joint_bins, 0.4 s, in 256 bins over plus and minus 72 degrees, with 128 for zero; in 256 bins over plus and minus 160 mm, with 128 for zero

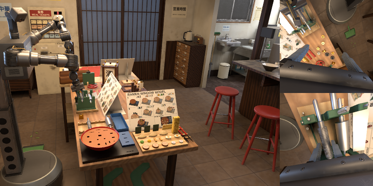R joints 84 -4 -115 87 -65 -20 90, 506 8 114, 26 0 -97, 97 2 26, 33. L joints 123 30 -124 127 -60 14 -127, 430 220 330, 0 0 -100, -77 64 0, 110. Torso joints 861. Base. Camera 435 -1933 941, 28 88 -38, 96 -29 4

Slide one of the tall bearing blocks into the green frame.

134 135 136 145 118 130 151 99 128 128 128 128 128 128 128 255 128 128 128 128
